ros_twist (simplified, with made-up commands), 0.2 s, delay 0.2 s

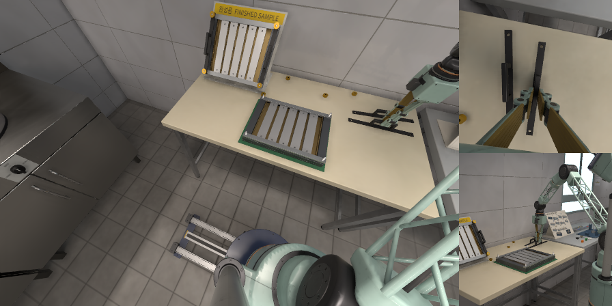R 829 -264 49, -1 0 -100, -100 -4 1, 13. Base. Camera 42 236 634, 47 20 -86, 39 -92 0

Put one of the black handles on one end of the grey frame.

twist: {linear: {x: -0.035, y: 0.112, z: 0.105}, angular: {x: 0.01, y: 0.00, z: 0.27}}
gripper: {position: 0.000}
cmd_vel: {linear: {x: 0.000, y: 0.000}, angular: {z: 0.00}}
